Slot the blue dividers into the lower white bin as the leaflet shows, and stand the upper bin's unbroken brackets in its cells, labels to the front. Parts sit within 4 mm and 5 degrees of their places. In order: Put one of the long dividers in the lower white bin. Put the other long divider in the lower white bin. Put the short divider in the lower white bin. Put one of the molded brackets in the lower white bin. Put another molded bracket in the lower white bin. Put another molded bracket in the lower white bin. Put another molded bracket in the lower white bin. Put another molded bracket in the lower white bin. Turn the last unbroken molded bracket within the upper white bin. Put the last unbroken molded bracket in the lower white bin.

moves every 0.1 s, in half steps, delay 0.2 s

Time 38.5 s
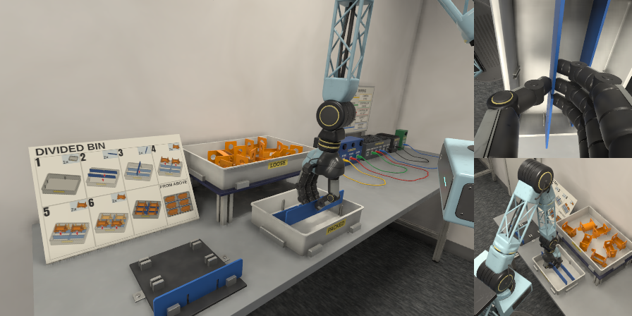C516 R566588438494599509437489577000t500488675i530510678m500509677r470507678e578405420

hold
R500504500
R500508500
R499510498
R500510500
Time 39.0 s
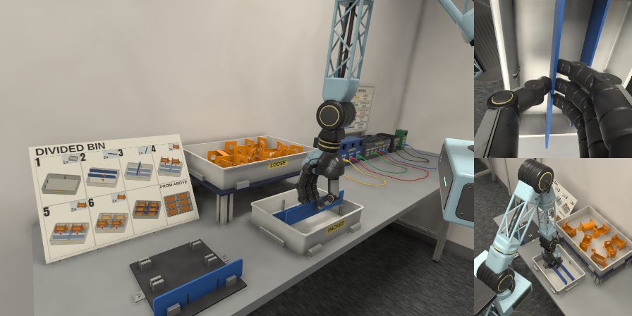C516 R566589438494599509437490577000t500488675i530510678m500509677r470507678e578406421

R500508500
hold
hold
R499502498
R500506500
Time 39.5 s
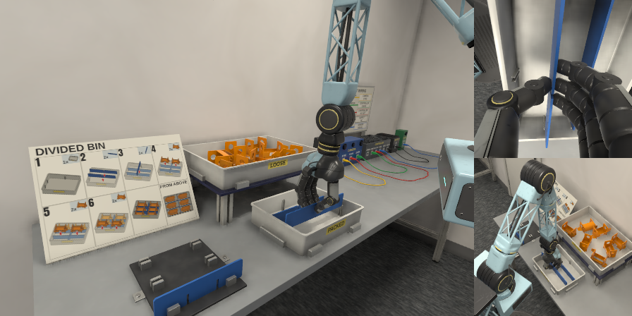C516 R566591438494599509437489577000t500488675i530510678m500509677r470507678e577407423

R500514500
R499522498
R500528500
R500530500
R499530498
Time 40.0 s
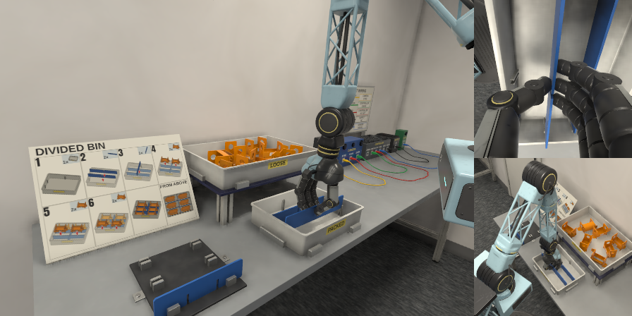C516 R566595438494599509437490577000t500488675i530510678m500509677r470507678e573411426

R499526498
R500516500
R500508500
hold
hold
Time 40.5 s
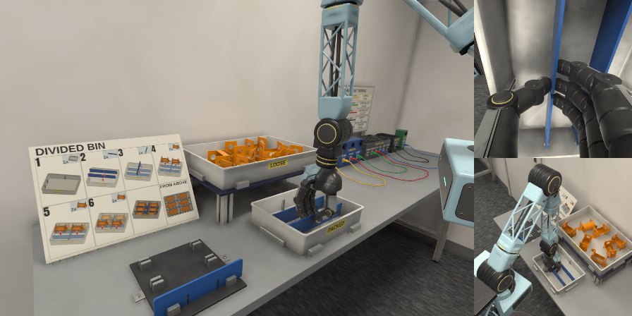C516 R566601438494599509437490577000t500488675i530510678m500509677r470507678e569417430

hold
Rt500512495i500492497m500494498r500492497
Rt500501500i500499500m500499500r500499500
Rt500499500i500501500m500501500r500501500
hold
Rt500500499i500501499m500501499r500501499
Rt500499499
Rt500495500i500505500m500505500r500505500
Rt500490500i500509500m500509500r500512500
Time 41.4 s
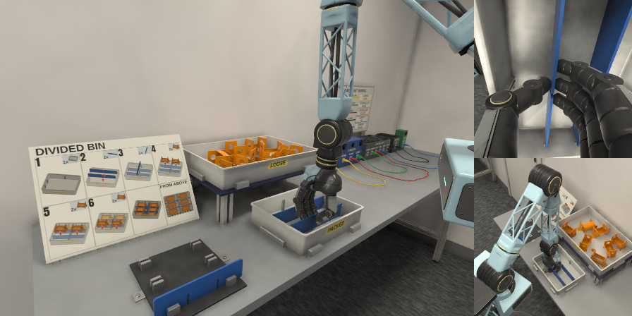C516 R566601438494599509437490577003t500485675i530512678m500511678r470510678e569417430

R500494500t500487500i500511500m500512500r500514500
R500486500t500488500i500511500m500512500r500513500
R499464498t500490500i500510500m500511500r500511500
R498446494t500495500
R485440485
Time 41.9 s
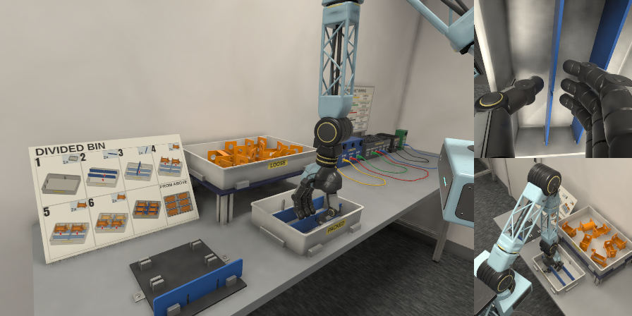C516 R565597438494599509437489577031t500471675i530526678m500526678r470526678e572413427

R468448470r500501500
R448470455
R435488443497500499500
R428496437
R425498436
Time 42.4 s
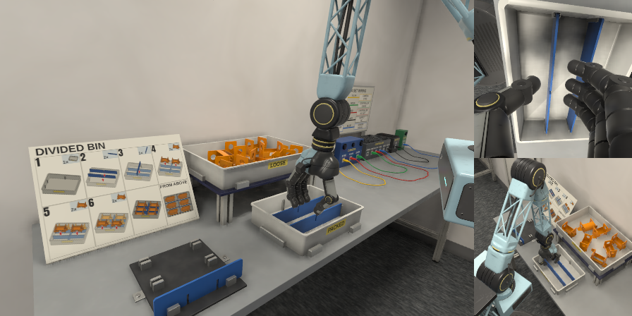C516 R555586428494599508437490577037t500469675i530529678m500529678r470530678e573404409

R425500432
R419500428498502501500e462510427
R410500421497502499500e466512430
R403500415e467514427
R400500412e469518422
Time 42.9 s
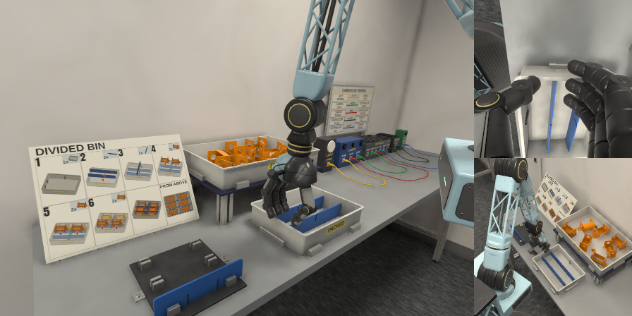C516 R531586406495600506438492578037t500469675i530529678m500529678r470530678e563406389

R399500410498502501500
R399500410
R397500411498500501500
R399500410498500501500
R399500410
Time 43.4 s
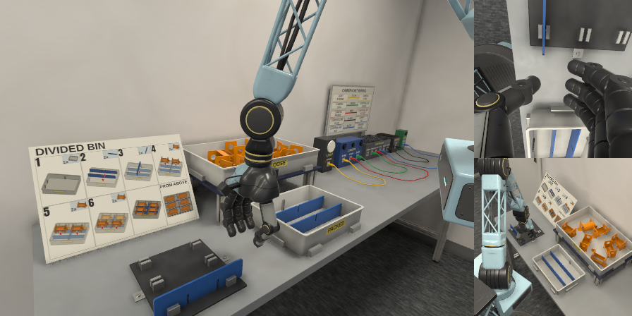C516 R506586384496600506439493579037t500469675i530529678m500529678r470530678e554412368

R399500410498500501500
R406500416
R419500428498500501500
R444498450
R467498473
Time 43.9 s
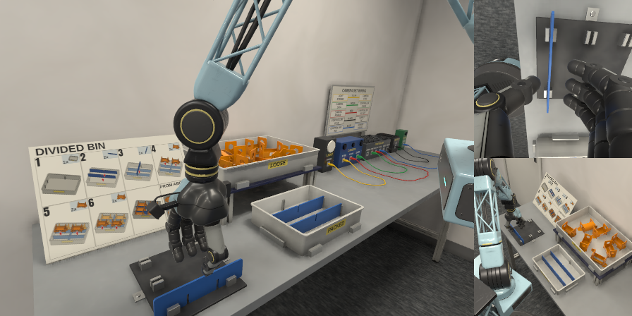C516 R481586361497600504439495579037t500469675i530529678m500529678r470530678e547421352

R485500489
R497500497
hold
hold
hold
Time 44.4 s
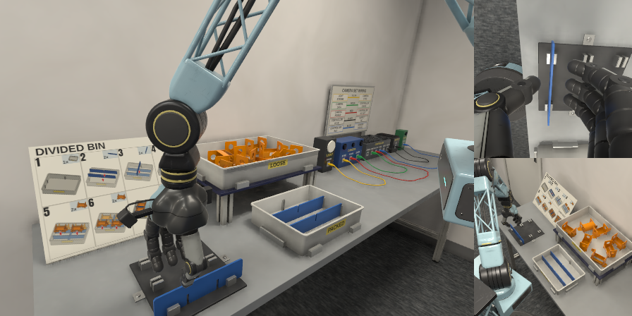C516 R476586357496600504439495579037t500469675i530529678m500529678r470530678e546423349

hold
R500502500t500501500i500498500m500499500r500498500
R500506500t500504500i500495500m500496500r500495500
R500518500
R501530502t500504500i500495500m500496500r500495500
R501540502500502500500t500504500i500495500m500496500r500495500
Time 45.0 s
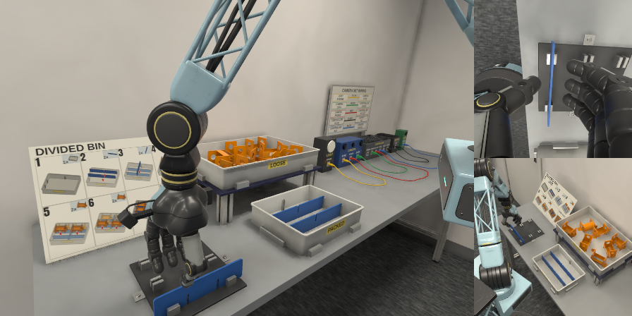C516 R476588357496600504439495579032t500471675i530526678m500527678r470526678e545425349

R500542500t500504500m500496500r500495500
R500540500t500504500i500495500m500496500r500495500
R501534502t500504500i500495500m500496500r500495500
R503522501t500504500m500496500r500495500
R502510499t500504500i500495500m500496500r500495500
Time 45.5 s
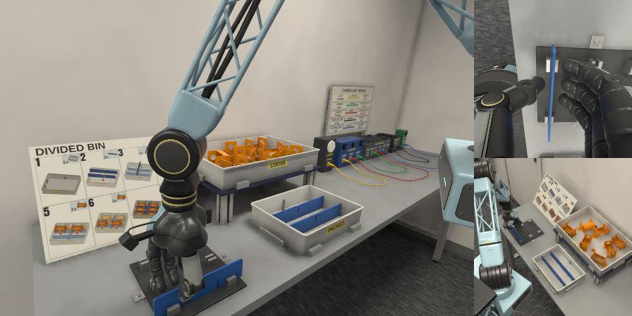C516 R476598357496600504440495579021t500477675i530519678m500521678r470519678e540432349

R500502500t500504500i500495500m500496500r500495500
Rt500504500i500495500m500496500r500495500
Rt500504500i500495500m500496500r500495500
Rt500504500i500495500m500496500r500495500
Rt500504501i500495500m500496501r500495500
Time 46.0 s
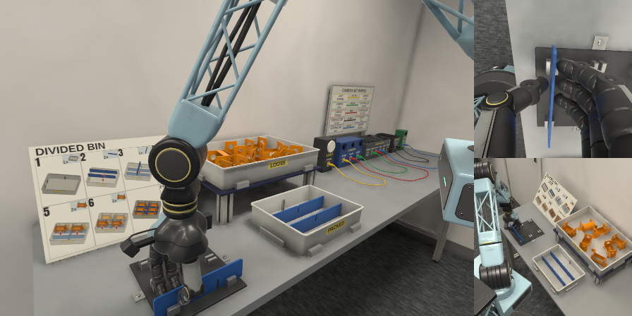C516 R476600357496600504440495579010t500482675i530512678m500515678r470512678e539433349

Rt500504501i500496500m500496501
Rt500499500i500499500m500495500r500499500
Rt500501499m500498499r500498499
Rt500511495i500494497m500496497r500493497
Rt500521491i500489495m500492496r500489495
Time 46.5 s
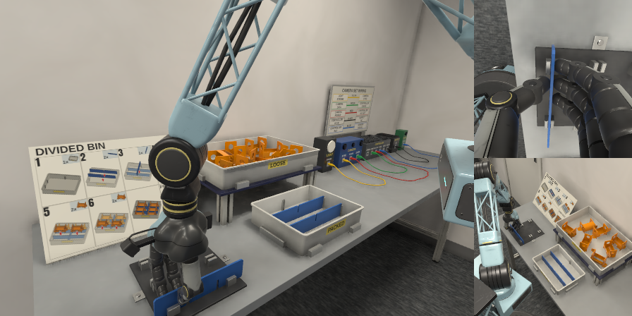C516 R476600357496600504440495579003t500484676i530509679m500510678r470509679e539432349

Rt500527486i500485493m500488494r500485493
R500494500t500525487m500488495
R500484500
R500460500
R503436501
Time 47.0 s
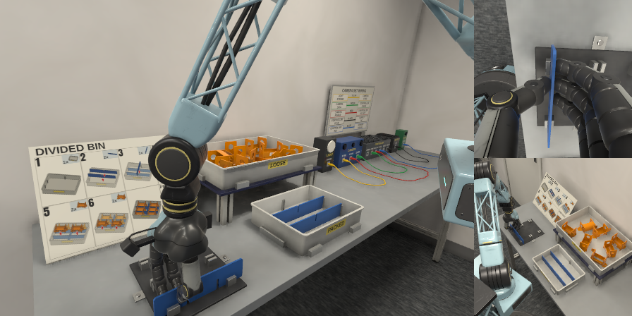C516 R476598357496600504440495579000t500487675i530508678m500509677r470508678e540432349

R513420510500494500500
R526416521500488500500
R552432545500476500500
R578454565500464500500
R591476576499456498500
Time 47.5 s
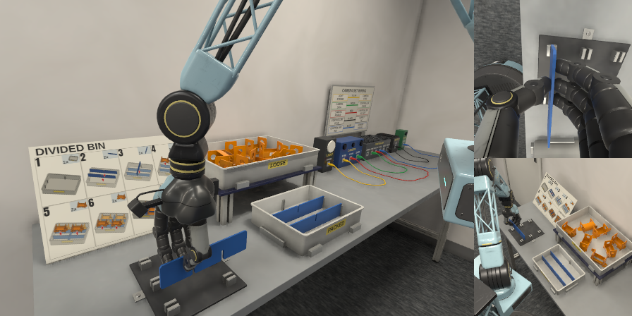C516 R484578364495600504429494570000t500487675i530508678m500509677r470508678e552416355

R595490579497456499500
R590498575498458501500
R584500569498460501500
R580500566499462498500e533478567
R581500568499462498500e533480558
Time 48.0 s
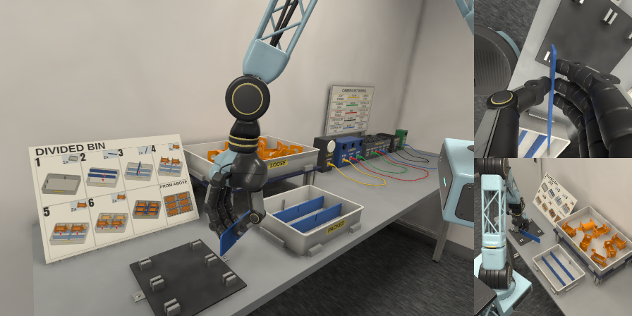C516 R506576382492600501409493541000t500487675i530508678m500508677r470508678e563404377

R584500569497462499500e535480557
R584500571497462499500e536484559
R582500570498462501500e538486560
R581500568498462501500e538486560
R583500567499462498500e538488560
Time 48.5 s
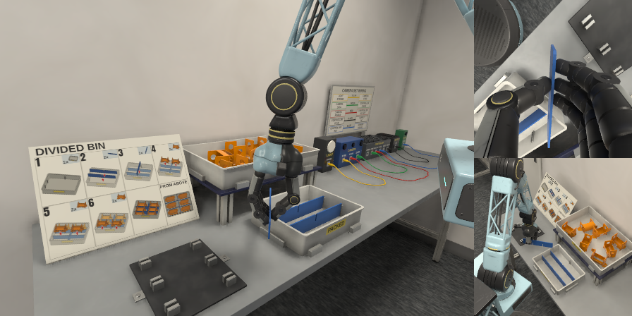C516 R530577403492600497400492503000t500487675i530508678m500508677r470508678e573400394

R581500568499460498500e542490558
R581500568497460499500e543492556
R580500566497462499500e542494552
R580500566500462500500e542494547
R578500565500462500500e539496540
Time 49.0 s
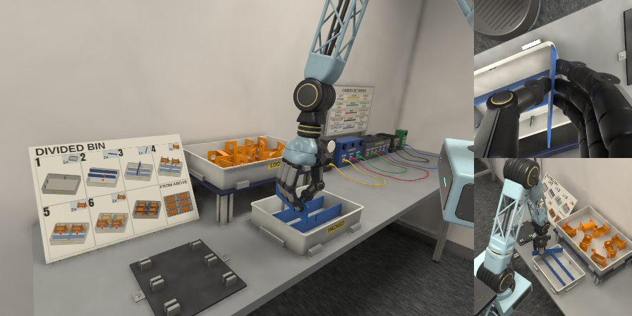C516 R550576419494600493405492470000t500487675i530508678m500509677r470508678e585397410

R577500563499464498500e539498540
R567500556499468498500e538500538
R553500543499476498500t500523488r500484492e530500531
R533504527499484498500e515502520
R514510513e497508514
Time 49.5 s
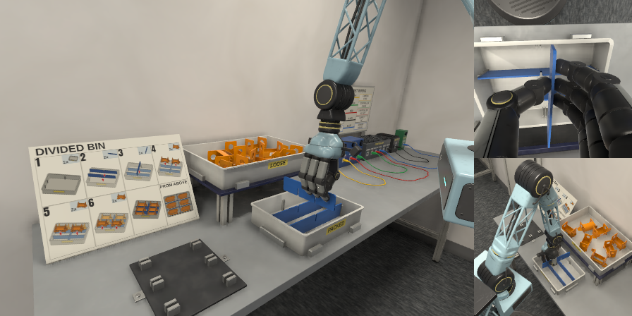C516 R569577435496600491418492443000t500487675i530508678m500508677r470508678e596397422

R504512505502498499500e491508510
R500508500e493504503
Re496502500
hold
hold
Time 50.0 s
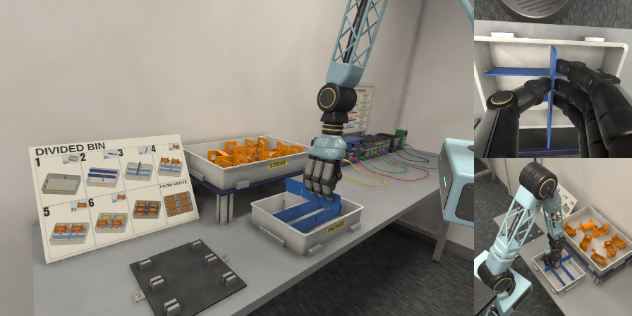C516 R571579437497600491420493440000t500487675i530508678m500508677r470508678e596398425

hold
R499504498499498503500
R497510497
R497512499501500502500
R497510499
R500510500
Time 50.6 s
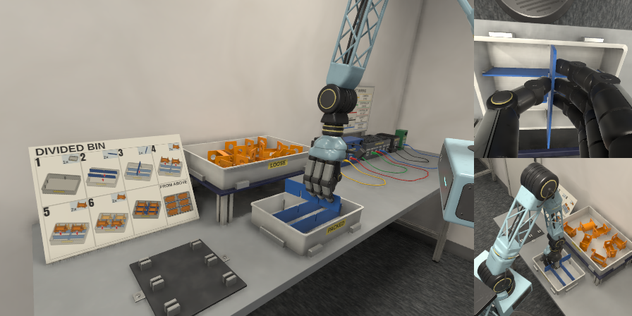C516 R570580436496600491421491440000t500487675i530508678m500508677r470508678e595399427

R501510502
R500510500
R500508500
R499508503
R497508503
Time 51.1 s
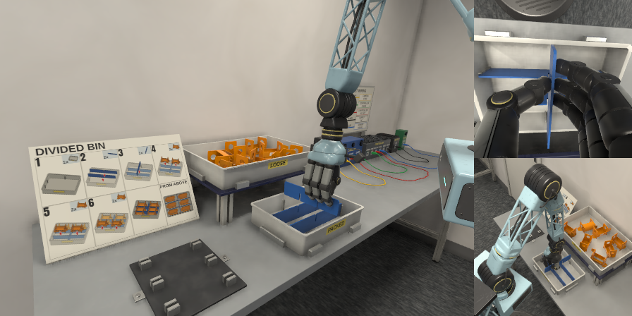C516 R570583436496600491421491440000t500487675i530508678m500508677r470508678e594401430

R498508501501500502500
R500508500503500503500
R504510498503500503500
R501510497503500503500
R502510499503500503500
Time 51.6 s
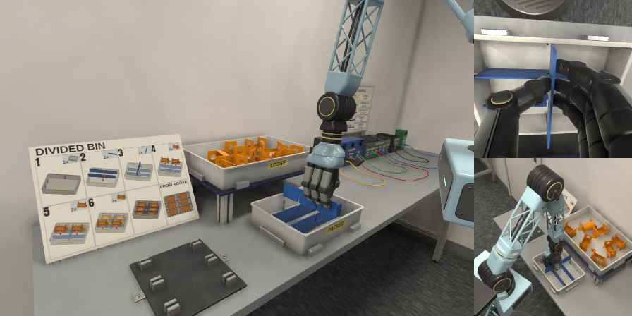C516 R570585437495600493421491439000t500487675i530508678m500508677r470508678e593403432

R503510497503500503500
R501510497503500503500
R501510497
R502510499
R500510500
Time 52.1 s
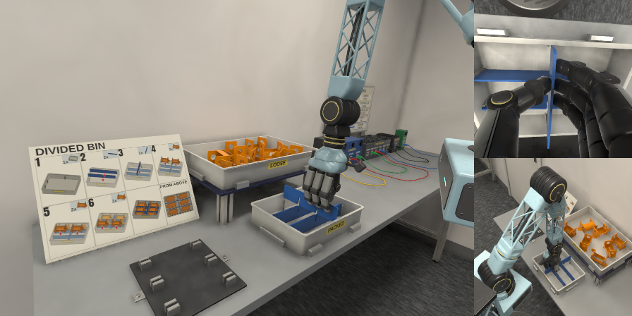C516 R570588436492600495421491439000t500487675i530508678m500508677r470508678e593405435

R500510500
R500510500
R501508502
hold
Ri500484493r500485493
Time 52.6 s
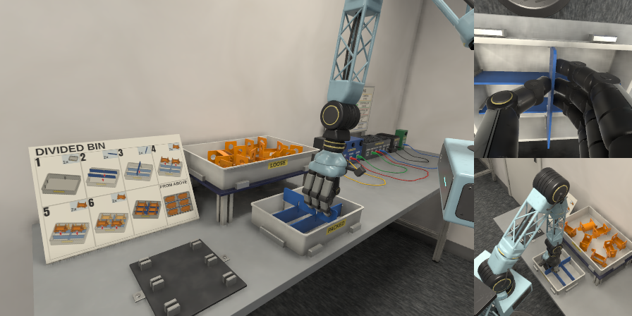C516 R570591436492600495421491439000t500487675i530508678m500508677r470508678e591408438

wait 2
R500502500
hold
R500510500
R500518500
R500526500
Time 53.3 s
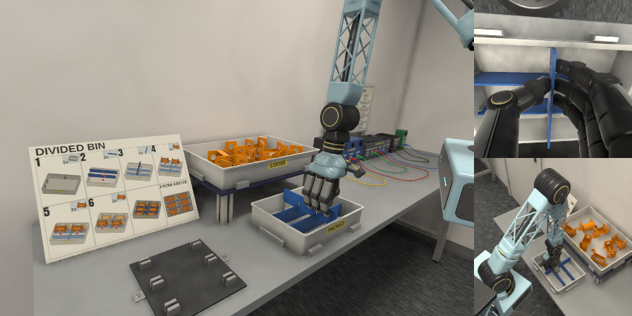C516 R570592436492600495421491439000t500487675i530508678m500508677r470508678e590409439

R500530500
R500530500
R500526500
R500518500
R500510500
